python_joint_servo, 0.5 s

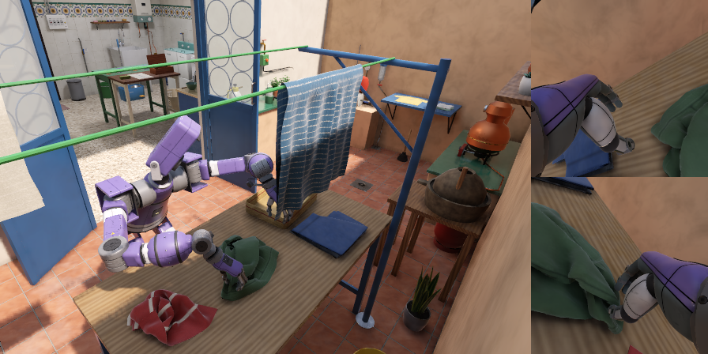R joints 125 32 -83 87 74 -63 25, 644 -51 63, 0 0 -100, 84 54 0, 29, tips 15 26 124, 21 69 125, 4 72 125, -12 72 122. L joints 138 52 -76 96 71 -88 48, 613 242 192, 0 0 -100, -99 -11 0, 60, tips 15 -9 124, 21 -84 125, 4 -84 125, -13 -85 122. Torso joints 261. Base. Camera 1250 -602 995, -56 66 -50, 75 66 4
right.servo_j([2.185, 0.566, -1.442, 1.520, 1.287, -1.092, 0.432])
right.gripper.move(0.029)
right.move_thumb(0.015, 0.026, 0.124)
right.move_index(0.021, 0.069, 0.125)
right.move_middle(0.004, 0.072, 0.125)
right.move_ring(-0.012, 0.072, 0.122)
left.servo_j([2.403, 0.902, -1.332, 1.671, 1.241, -1.529, 0.844])
left.gripper.move(0.060)
left.move_thumb(0.015, -0.009, 0.124)
left.move_index(0.021, -0.084, 0.125)
left.move_middle(0.004, -0.084, 0.125)
left.move_ring(-0.013, -0.085, 0.122)
torso.move(0.261)
base.move(0.000, 0.000, 0.000)

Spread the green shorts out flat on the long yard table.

right.servo_j([2.163, 0.568, -1.446, 1.521, 1.274, -1.073, 0.424])
right.gripper.move(0.032)
right.move_thumb(0.015, 0.024, 0.124)
right.move_index(0.021, 0.071, 0.126)
right.move_middle(0.004, 0.070, 0.125)
right.move_ring(-0.012, 0.071, 0.122)
left.move_index(0.021, -0.083, 0.125)
